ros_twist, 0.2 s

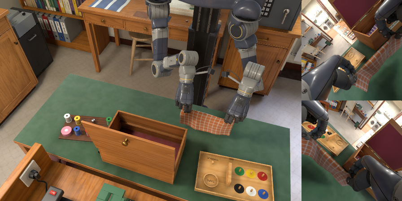R 447 84 152, 0 1 -100, 96 27 0, 0, tips 17 33 123, 22 52 124, 7 45 124, -10 43 56, -22 42 51. L 432 276 153, 0 0 -100, -99 13 0, 0, tips 19 -37 122, 23 -55 124, 7 -44 124, -10 -43 56, -22 -42 51. Base. Camera 1179 239 1040, -61 -28 -75, -40 92 -2

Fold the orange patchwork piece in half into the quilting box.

right_twist: {linear: {x: 0.000, y: 0.000, z: 0.000}, angular: {x: 0.00, y: 0.00, z: 0.00}}
right_gripper: {position: 0.000}
right_thumb: {thumb_x: 0.000, thumb_y: 0.000, thumb_z: 0.000}
right_index: {index_x: 0.000, index_y: 0.000, index_z: 0.000}
right_middle: {middle_x: 0.000, middle_y: 0.000, middle_z: 0.000}
right_ring: {ring_x: 0.000, ring_y: 0.000, ring_z: 0.000}
right_little: {little_x: 0.000, little_y: 0.000, little_z: 0.000}
left_twist: {linear: {x: 0.000, y: 0.000, z: 0.000}, angular: {x: 0.00, y: 0.00, z: 0.00}}
left_gripper: {position: 0.000}
left_thumb: {thumb_x: 0.000, thumb_y: 0.000, thumb_z: 0.000}
left_index: {index_x: 0.000, index_y: 0.000, index_z: 0.000}
left_middle: {middle_x: 0.000, middle_y: 0.000, middle_z: 0.000}
left_ring: {ring_x: 0.000, ring_y: 0.000, ring_z: 0.000}
left_little: {little_x: 0.000, little_y: 0.000, little_z: 0.000}
cmd_vel: {linear: {x: 0.000, y: 0.000}, angular: {z: 0.00}}
